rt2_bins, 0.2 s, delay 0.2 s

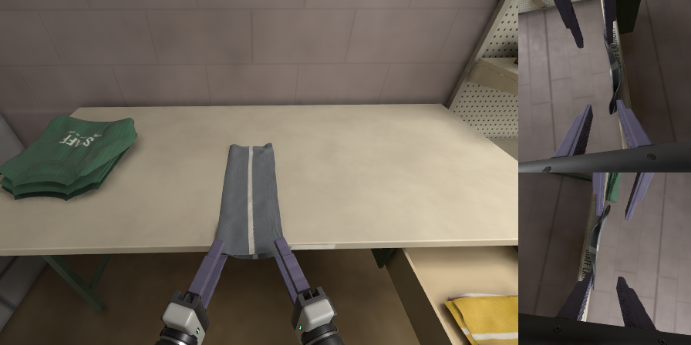R 472 -48 842, 94 33 5, -5 0 100, 44. L 469 88 841, 96 -29 5, 5 0 -100, 44. Base. Head 0 40. Camera 155 0 1335, 77 0 -64, 0 -100 0

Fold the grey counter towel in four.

0 132 128 128 128 128 128 167 131 128 128 128 129 128 168 128 128 128 128 128
